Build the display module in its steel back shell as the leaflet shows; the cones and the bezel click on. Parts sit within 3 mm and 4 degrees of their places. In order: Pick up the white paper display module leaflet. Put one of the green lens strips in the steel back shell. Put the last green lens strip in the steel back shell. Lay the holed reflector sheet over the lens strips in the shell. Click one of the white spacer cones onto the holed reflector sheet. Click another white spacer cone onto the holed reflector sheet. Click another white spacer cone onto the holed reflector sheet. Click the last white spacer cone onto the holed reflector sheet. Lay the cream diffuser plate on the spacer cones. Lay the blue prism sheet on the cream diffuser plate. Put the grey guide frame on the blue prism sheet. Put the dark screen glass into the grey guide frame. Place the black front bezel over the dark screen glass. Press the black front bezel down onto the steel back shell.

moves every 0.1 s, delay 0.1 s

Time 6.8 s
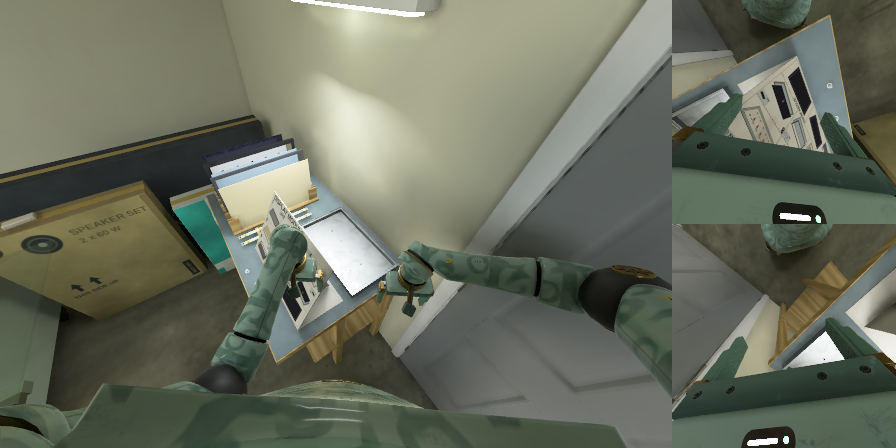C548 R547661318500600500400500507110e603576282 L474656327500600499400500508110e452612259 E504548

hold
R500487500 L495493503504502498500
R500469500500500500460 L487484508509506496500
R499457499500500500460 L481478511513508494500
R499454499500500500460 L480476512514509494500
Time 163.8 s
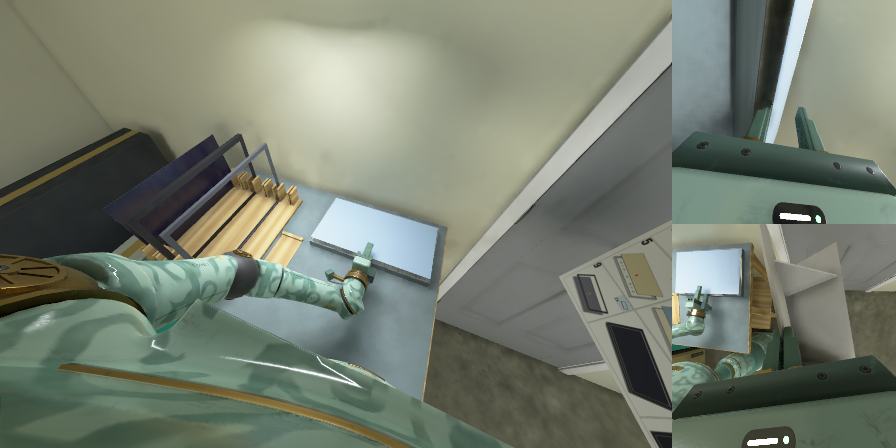C551 R636558259497590543599509487003e617514166 L528659352537529588511404527034e450601301 E522551

L500501501484501507500
L500501501484500507500
L500502500484500507500
L500502499483500507500
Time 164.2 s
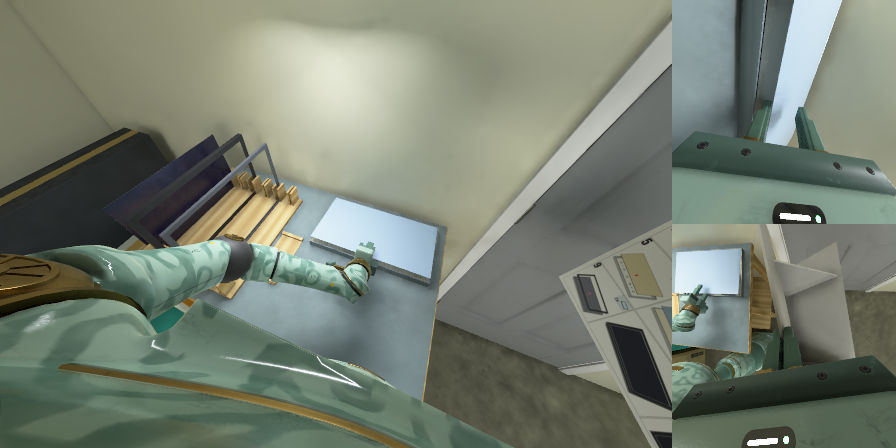C551 R636558259497590543599509487003e617514166 L529660352533554578521416549034e447596307 E522551

L499503498483500507500
L498503498484500507500e504487513
L498503498484500507500
L498503497484500506500
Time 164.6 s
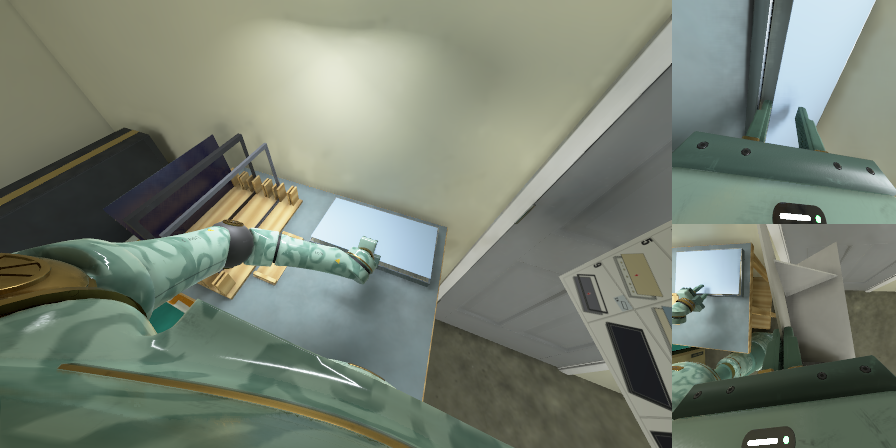C551 R636558259497590543599509487003e617514166 L528661351526574561530433568034e448591313 E522551

L497502492486500505500
L495499487490500504500
L492490482495499503500
L489481478
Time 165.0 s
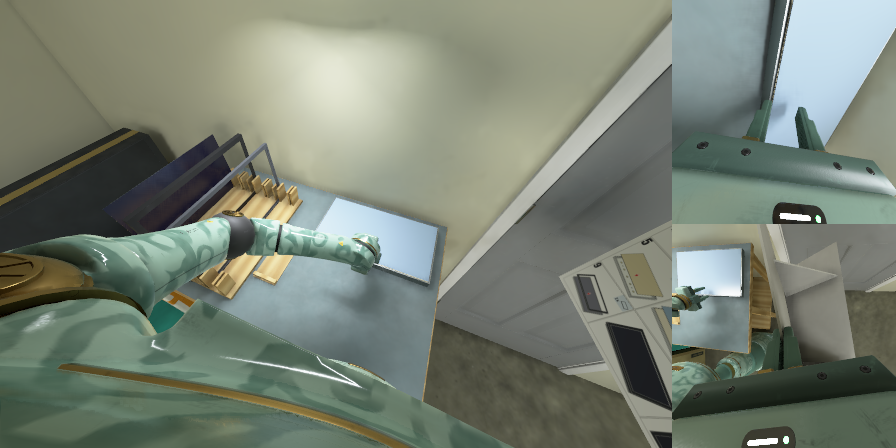C551 R636558259497590543599509487003e617514166 L527661347520586547534449579034e448588315 E522551

L489471475499500500500
L489467476
L493478486e491495504
hold
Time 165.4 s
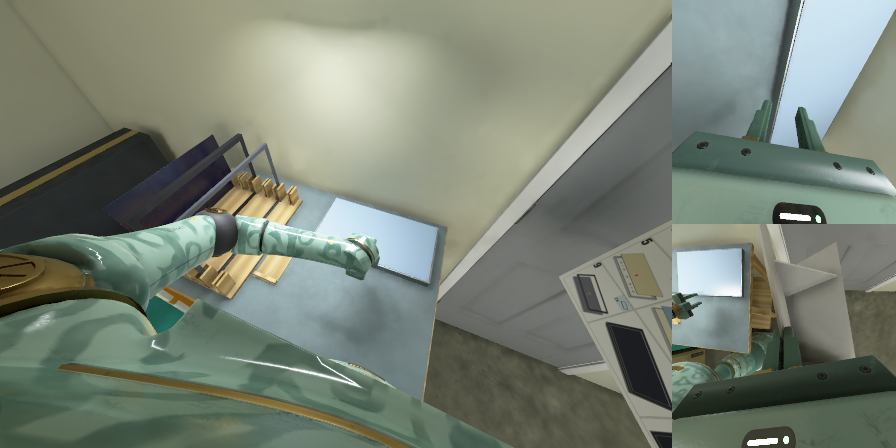C551 R636558259497590543599509487003e617514166 L522649337520587546534450580034e441587317 E522551

L500499500
hold
L498497500500501500500
L490481503500507502500
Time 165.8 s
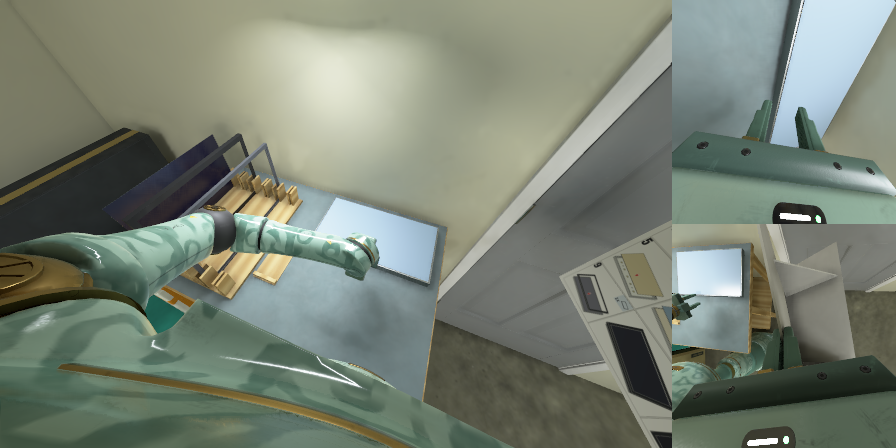C551 R636558259497590543599509487003e617514166 L522648336520587546534450580034e440586317 E522551

L482463506499513505500
L477457508498516506500
L474458510498517506500
L471460511498517506500
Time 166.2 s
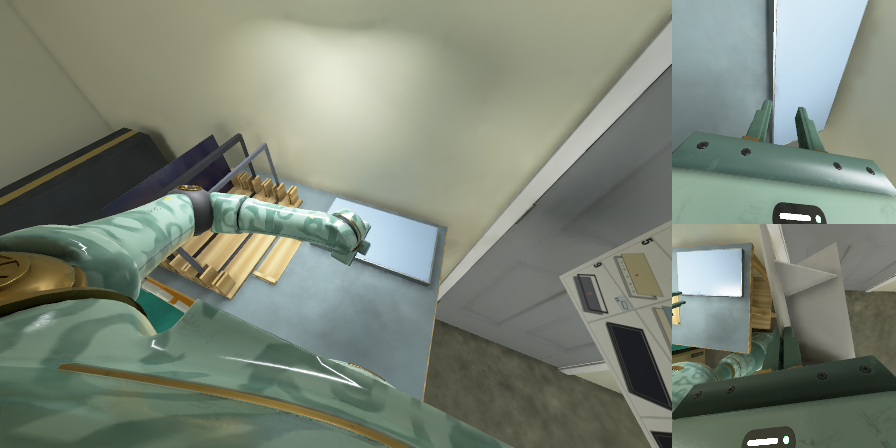C551 R636558259497590543599509487003e617514166 L514633339522589540552454572034e432577322 E522551

L469462512497517506500
L467464513497517506500
L465466514498517506500
L462469515498516506500
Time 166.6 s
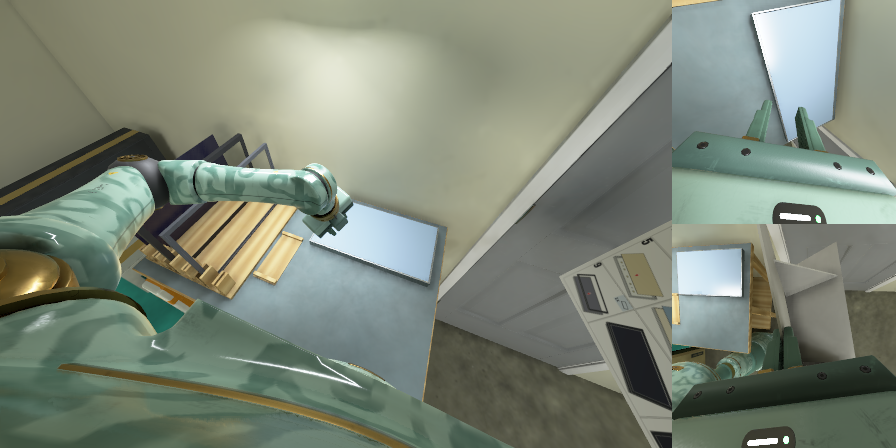C551 R636558259497590543599509487003e617514166 L501617345523592531573462557034e417563325 E522551

L461471515498516506500
L459473516498517506500
L458474517498517506504
L457476517497517505500
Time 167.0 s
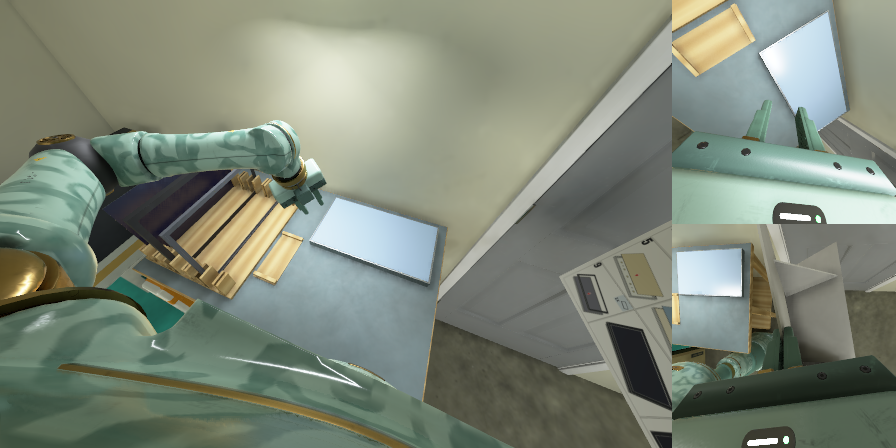C551 R636558259497590543599509487003e617514166 L484605352522595523588470538035e403552321 E522551

L456479517497517505500
L455482518498517506500
L455484518498516506500
L454486518498516506500
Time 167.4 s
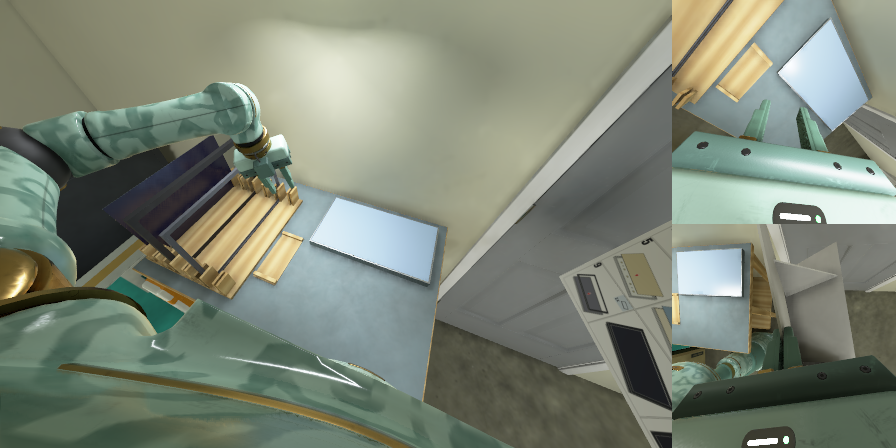C551 R636558259497590543599509487003e617514166 L465596360520597514597479515038e393545315 E522551

L454489518498517506503
L454491518498517506500
L454494518498517506500
L454499518498516506500
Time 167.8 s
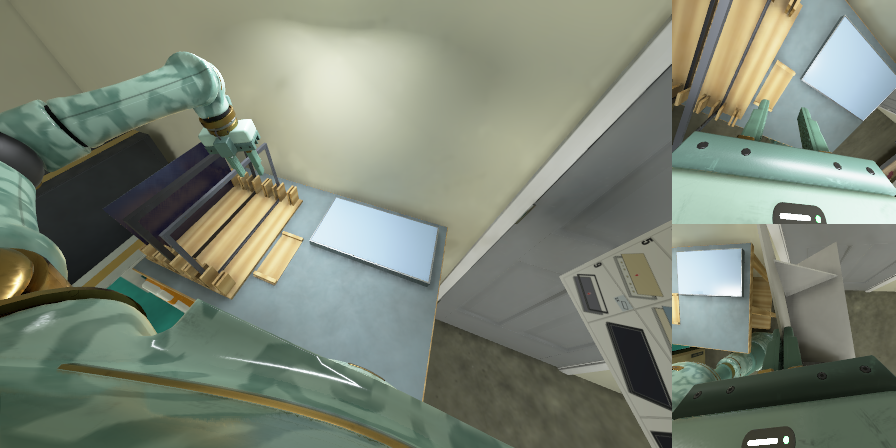C551 R636558259497590543599509487003e617514166 L445591368514599506599486491041e389542311 E522551

L455504518498516507500
L457511517498516507500
L462516514498515506500
L474514509499510505500
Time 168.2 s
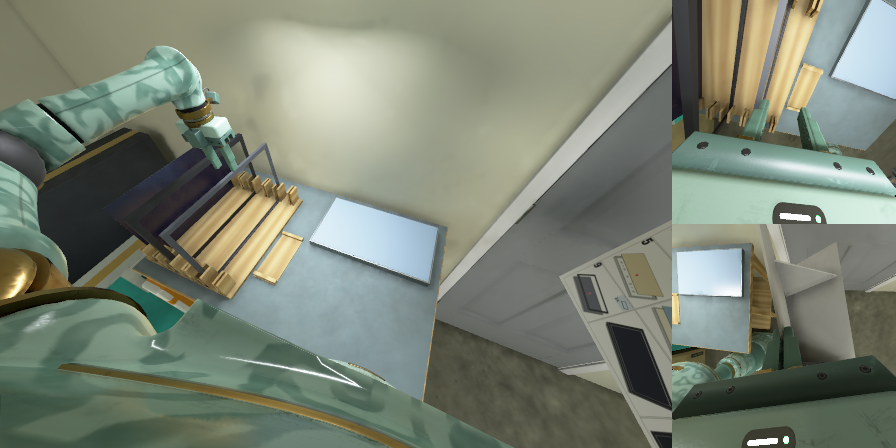C551 R636558259497590543599509487003e617514166 L425594376506600500594494467041e389543311 E522551

L486508505500505503500
L494504502
hold
hold
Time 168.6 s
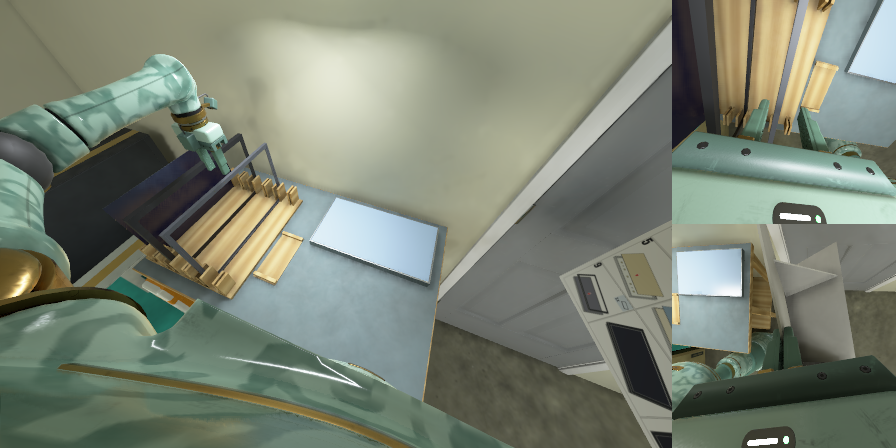C551 R636558259497590543599509487003e617514166 L420597378503600499592497460041e390544312 E522551

hold
L501511499
L501523497
L501526497e499504498
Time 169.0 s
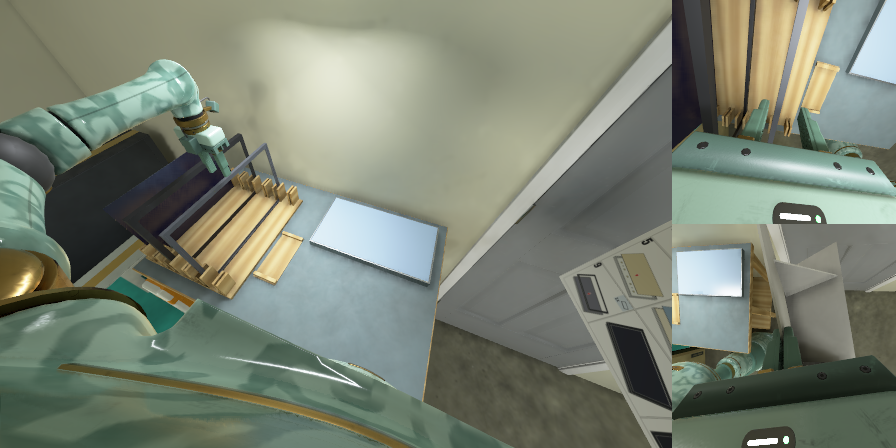C551 R636558259497590543599509487003e617514166 L420601377503600499592497461041e390545312 E522551

L500523499
L500517500
L500513499
hold
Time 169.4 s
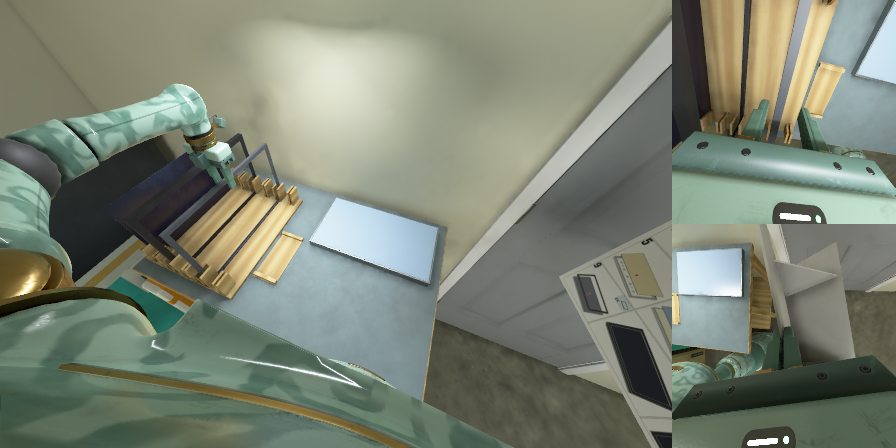C551 R636558259497590543599509487003e617514166 L420610377503600499592497461041e390547312 E522551

hold
hold
L500500500500500500460
hold
hold
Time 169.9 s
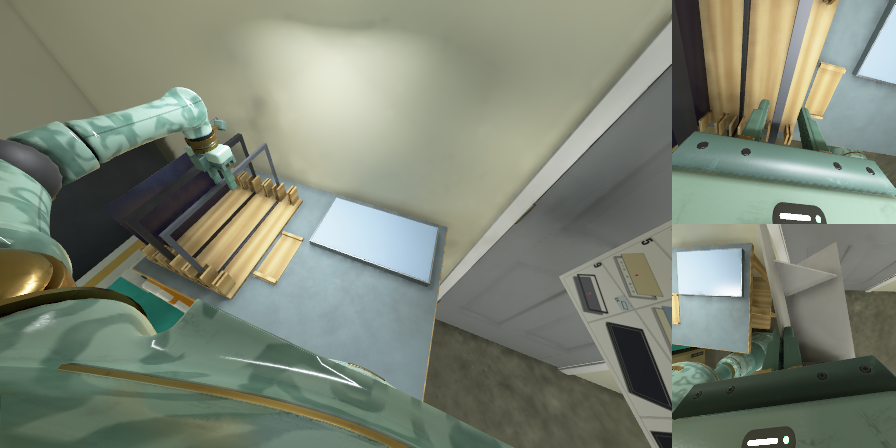C551 R636558259497590543599509487003e617514166 L420611377503600499592497461041e390548312 E522551

hold
hold
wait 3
L499485500
L499469500
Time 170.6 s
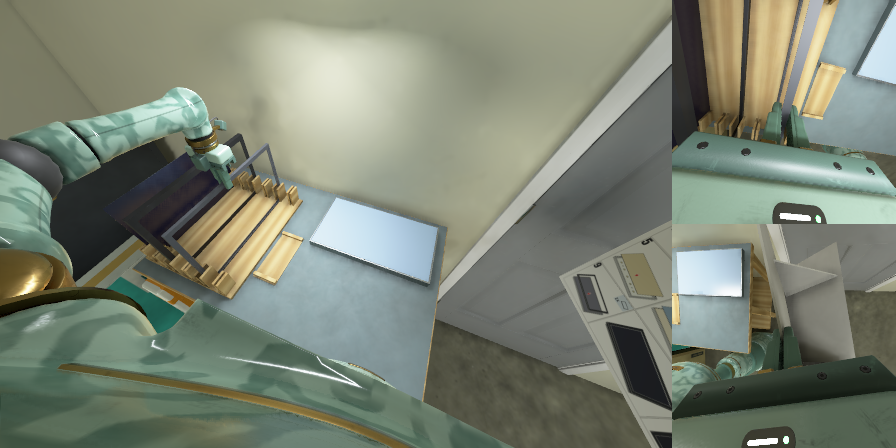C551 R636558259497590543599509487003e617514166 L420611377503600499592497461009e390548312 E522551

L499456500
L503450499500499499500
L518454495498494495500
L533464490497489491500
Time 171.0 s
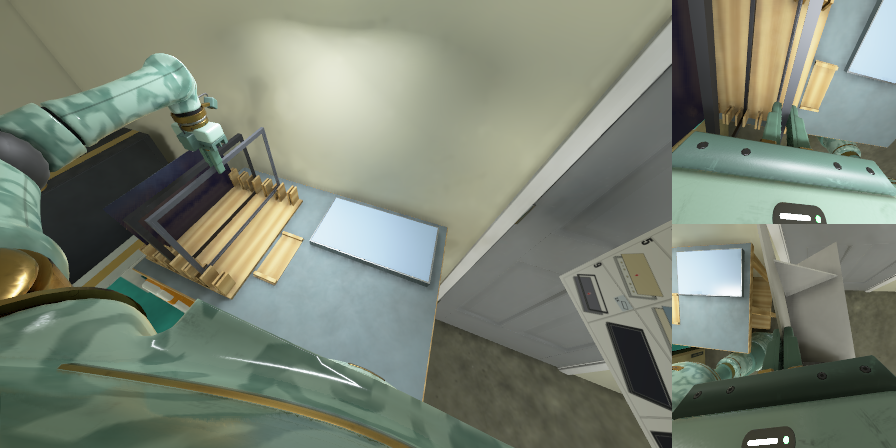C551 R636558259497590543599509487003e617514166 L421594377503600499592497461009e389543312 E522551

L543474488497486489500
L548481486497486489500
L549486485498486489500
L548490486499485489500
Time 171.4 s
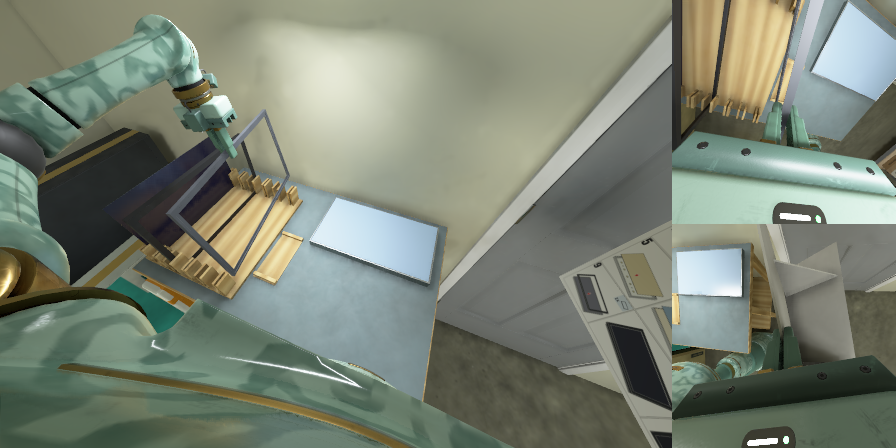C551 R636558259497590543599509487003e617514166 L438582372518598496596482480009e391540313 E522551

L549494486499485488500e500499500
L548499486499485488500
L547503487500485488500
L546507487501486488500
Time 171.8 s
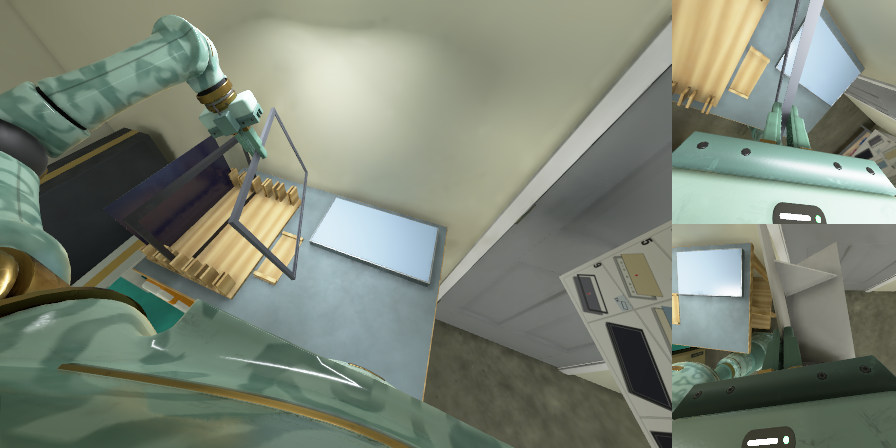C551 R636558259497590543599509487003e617514166 L459579366534594501594466503009e391540313 E522551

L544509488502486488500
L543511489502486488500
L541512489503486488500
L539512490504486488500
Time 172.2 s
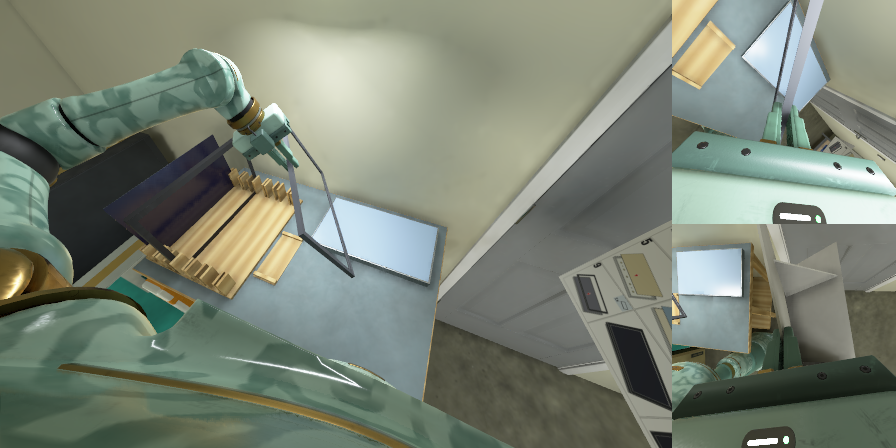C551 R636558259497590543599509487003e617514166 L478583361548587513584451522009e392544314 E522551

L538512491504486488500
L536513492505487488500
L534514493506488488500e511516506
L533515492506488488500
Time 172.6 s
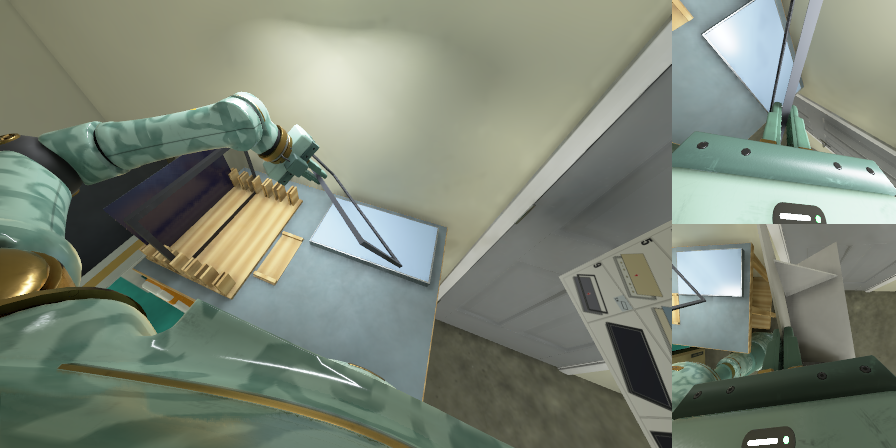C551 R636558259497590543599509487003e617514166 L494589357557577530568436535009e395550316 E522551

L531515493507488488500
L529516494508488488500
L527517495508488489500
L525518495509488489500
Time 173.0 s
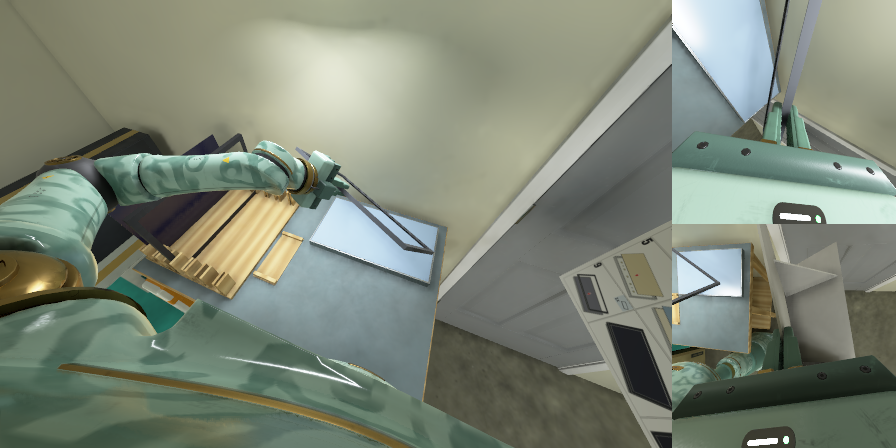C551 R636558259497590543599509487003e617514166 L508596355561562549549422538009e402561318 E522551

L523519496510488489500
L521520496511488489500
L519521497512488490500
L517522498512488491500
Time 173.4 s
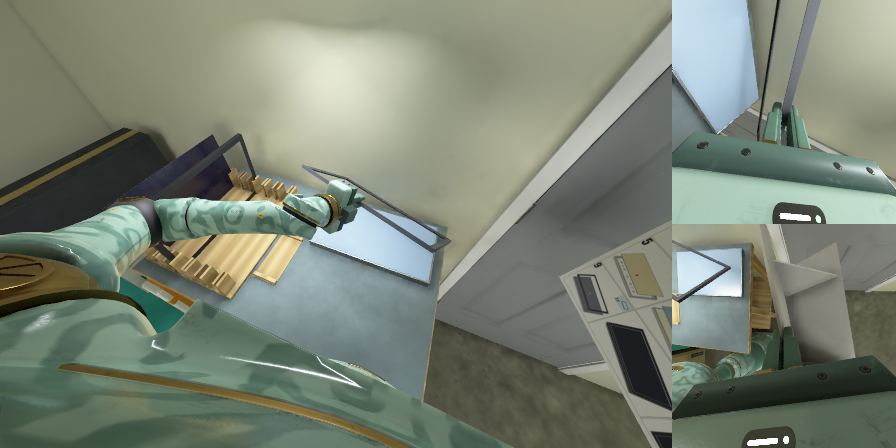C551 R636558259497590543599509487003e617514166 L518604353558545568529410534009e413580314 E522551

L515522498512489491500
L514523497513489492500e528532477
L513525497514489492500e530528477
L511526498513490493500
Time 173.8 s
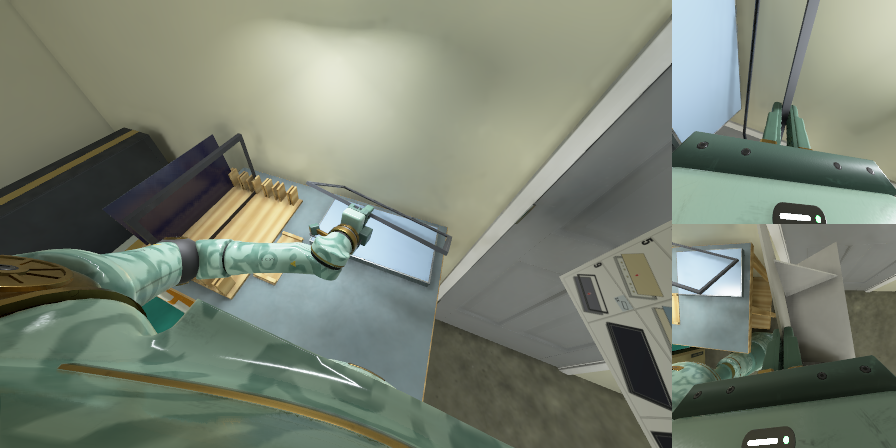C551 R636558259497590543599509487003e617514166 L525614353549524584512403520009e425596304 E522551

L508528497510493495500
L505528497507495497500
L502520498
L500511499
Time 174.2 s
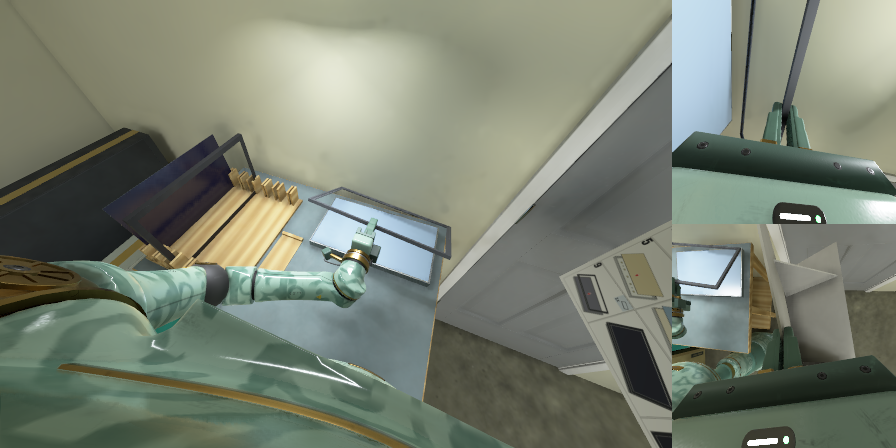C551 R636558259497590543599509487003e617514166 L528626352540506592502400505009e437604295 E522551

L499504500500500500500
hold
hold
L502497504501494500500
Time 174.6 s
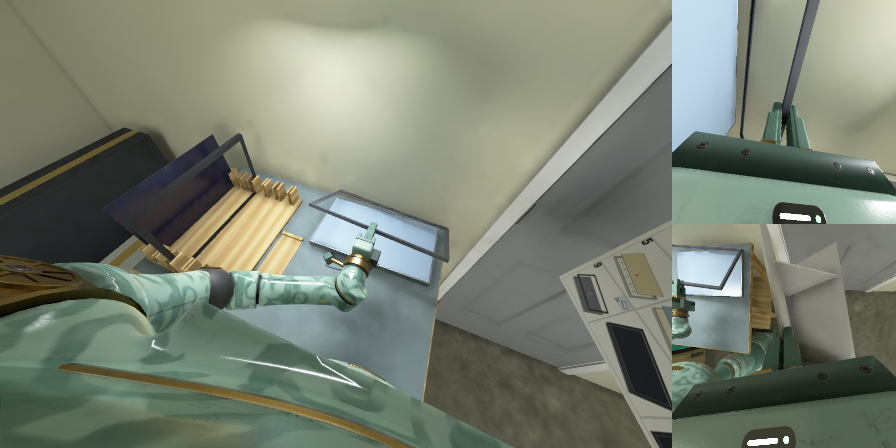C551 R636558259497590543599509487003e617514166 L528629352539505592502400505009e438605294 E522551

L503496508501490500500
L503497506500493500500
L501498503
hold
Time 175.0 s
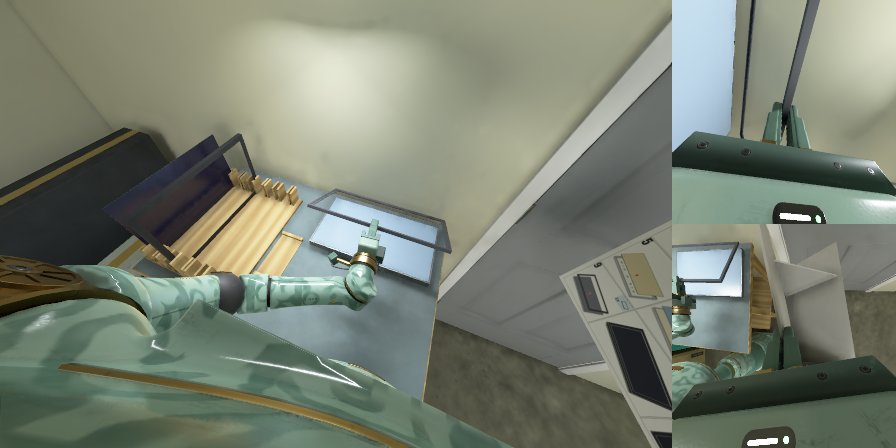C551 R636558259497590543599509487003e617514166 L529628355530505595502400505009e443606292 E522551

L499499500
hold
hold
hold
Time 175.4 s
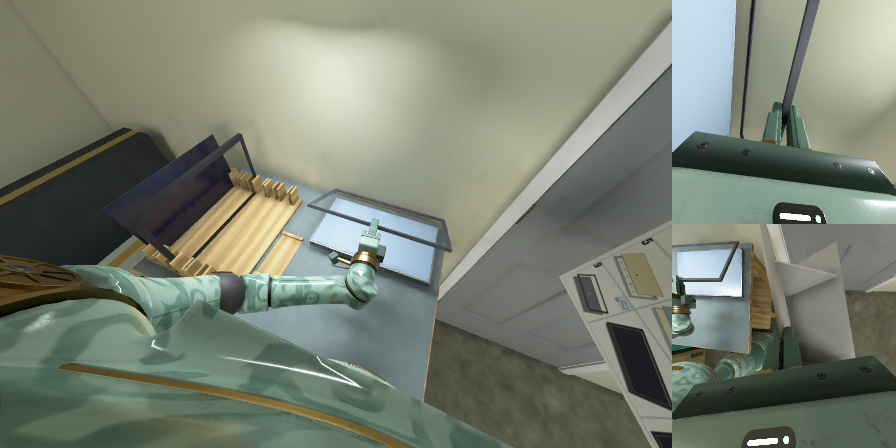C551 R636558259497590543599509487003e617514166 L530628355530505595502400505009e444606293 E522551

hold
L499509501
L500518502501499499500
L500519501
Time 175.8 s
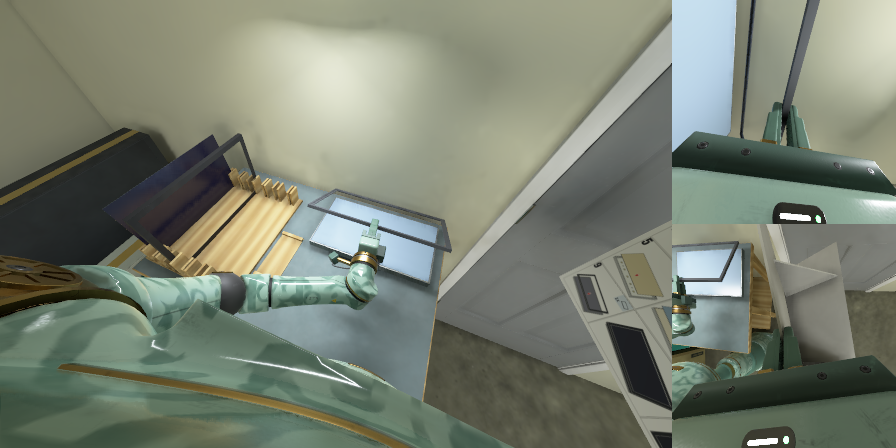C551 R636558259497590543599509487003e617514166 L530629355530505595502400505009e444606292 E522551

L500515500500500500500
L499512500
L499509499
L498509496499500500500e501500500
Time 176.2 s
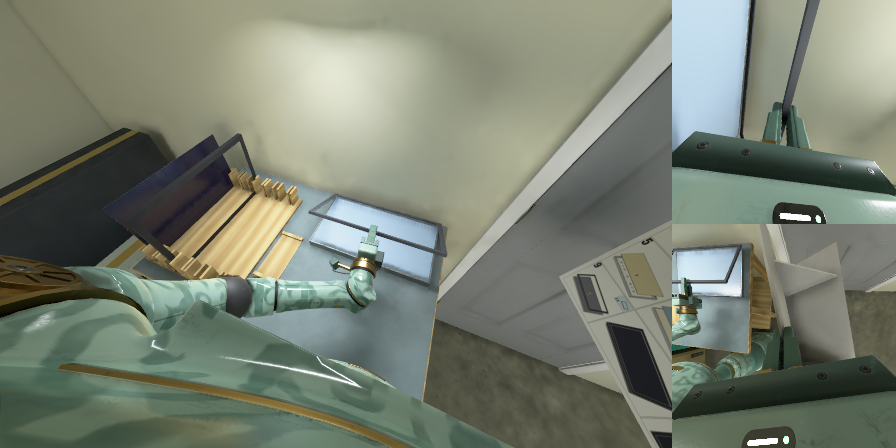C551 R636558259497590543599509487003e617514166 L530636356530504595501400504009e447607291 E522551

L497511493498500501500
L497514492496500501500
L497517492495500501500
L496518492495500502500
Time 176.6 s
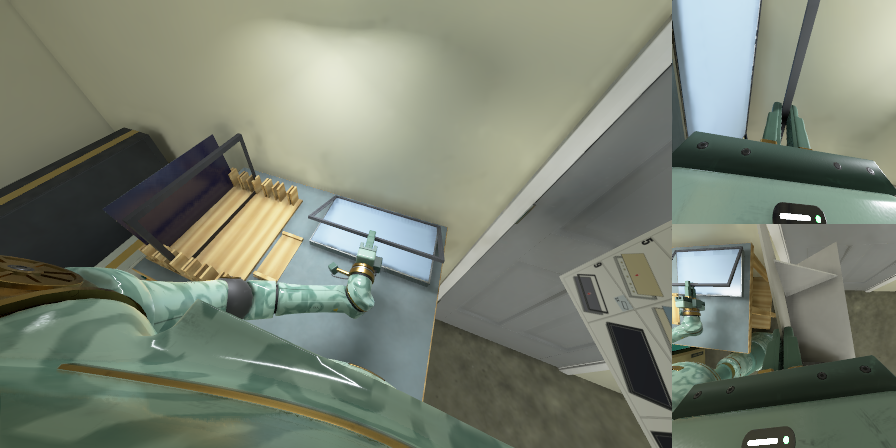C551 R636558259497590543599509487003e617514166 L529641353530507595502400506009e447608290 E522551

L496518493495500502500
L497518494495500502500
L497517494495500501500
L497516494495500501500
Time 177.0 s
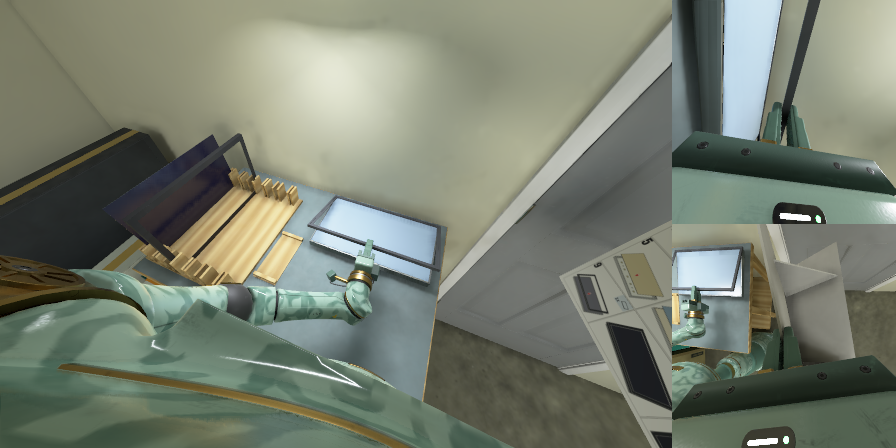C551 R636558259497590543599509487003e617514166 L528649350529514595505401513009e448609287 E522551

L498516495497500501540
L499510497498500501540
L499503499498500500540
L499499500499500500517
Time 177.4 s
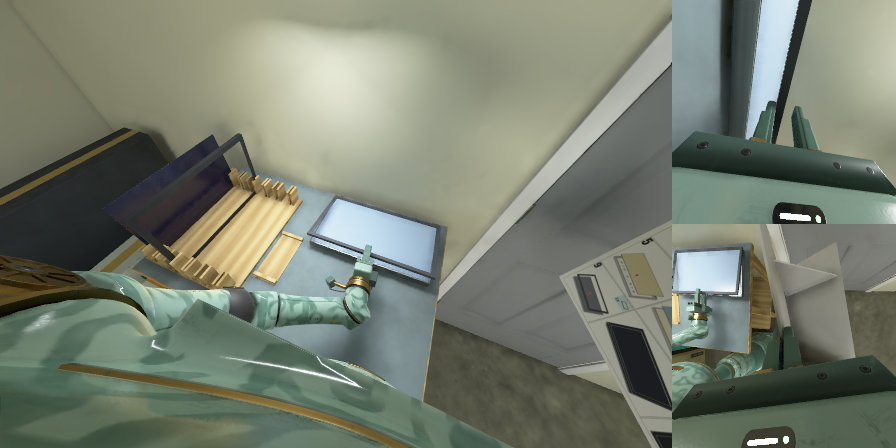C551 R636558259497590543599509487003e617514166 L527656348529518594507402517039e449609286 E522551

hold
hold
L500500499
L499500496
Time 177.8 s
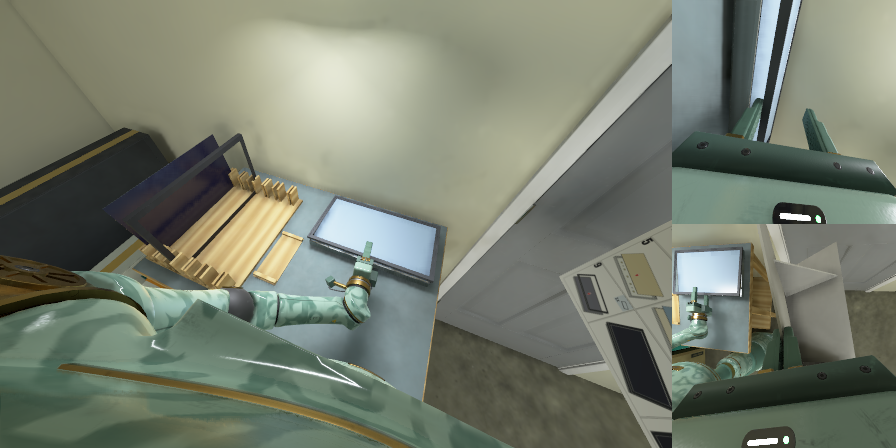C551 R636558259497590543599509487003e617514166 L527655348529519594507402518056e449609286 E522551

L497500492500500499500
L496501491
L497502491500500499500
L498503494
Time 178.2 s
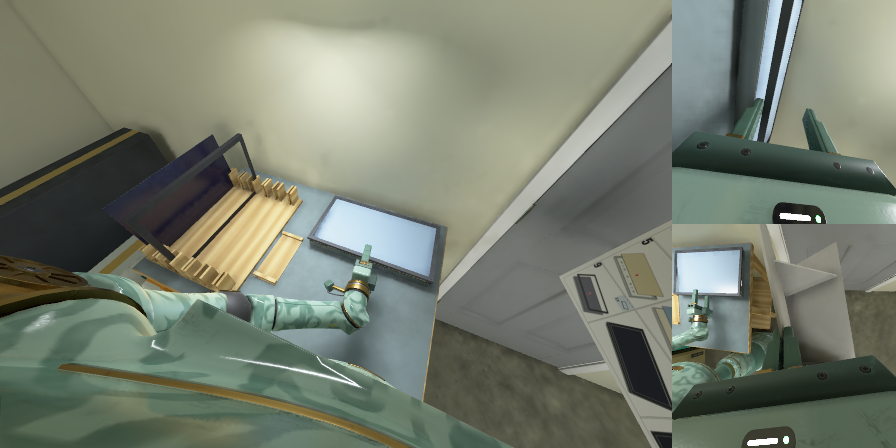C551 R636558259497590543599509487003e617514166 L526656345529519594506402518056e447610284 E522551

L499505496
L499504495499500500500
L497502492497500501500
L495495487493500502500e485500499
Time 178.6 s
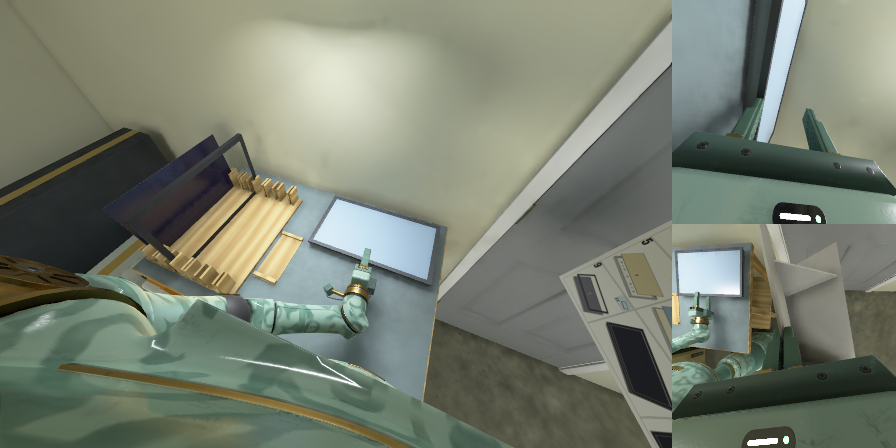C551 R636558259497590543599509487003e617514166 L525658343529520594506402519056e447610283 E522551

L494487483488500503500e479500499
L494481484485500505500e478499498
L495478487484500505500e483499498
L496475489483500505500e489500498
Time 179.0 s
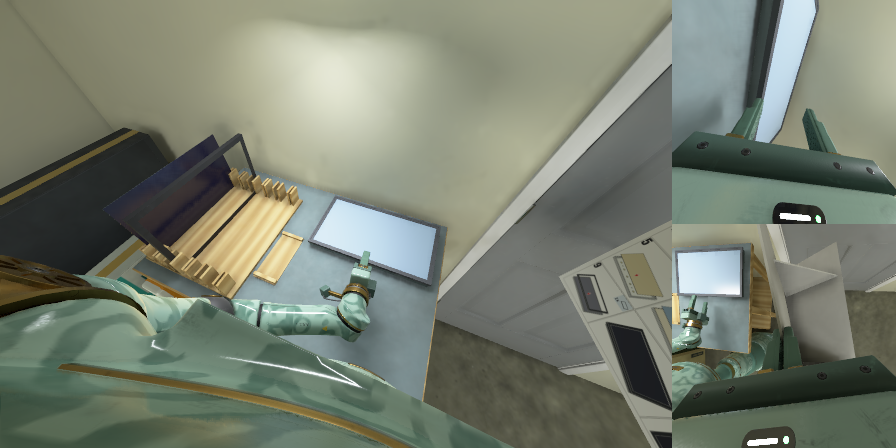C551 R636558259497590543599509487003e617514166 L523652336527539588512408537056e439611282 E522551

L496476490484500505500e495501497
L498485494491500503500e499501498
L499495498e501500500
hold
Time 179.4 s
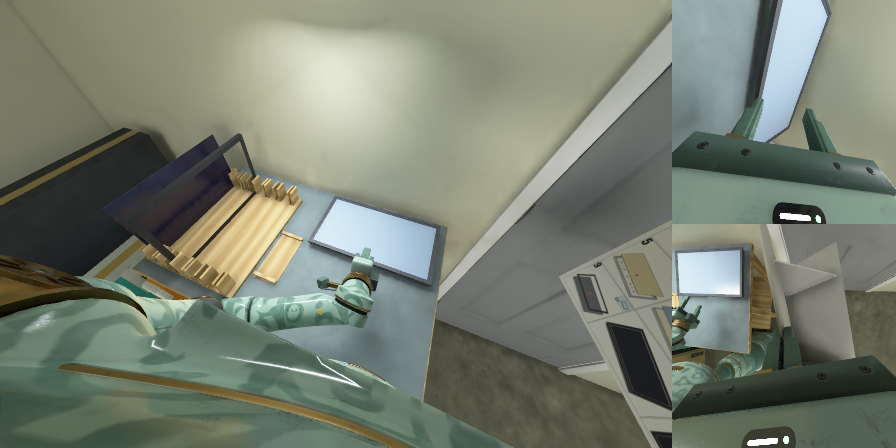C551 R636558259497590543599509487003e617514166 L522644332525556579517417553056e436611281 E522551

hold
hold
hold
B500506500
B499517499
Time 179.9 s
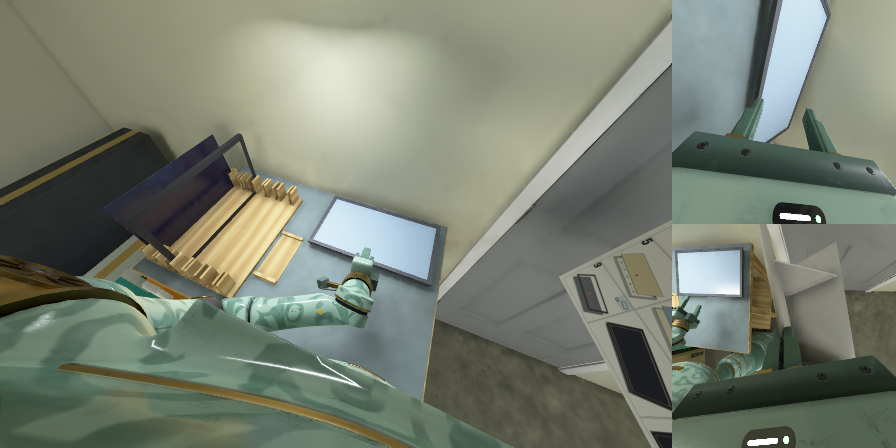C551 R636558259497590543599509487003e617514166 L522644333525556579517417553056e436611281 E522551

B499528498
B499537498
B499544498
B498547498
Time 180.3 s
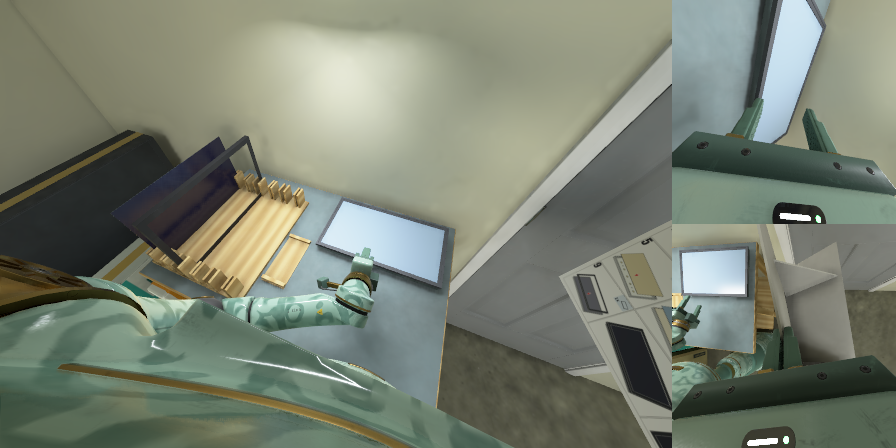C551 R636558259497590543599509487003e616514166 L522644333525556579517417553056e436611282 E522551

B498546497
B499543498
B499536498
B499527499
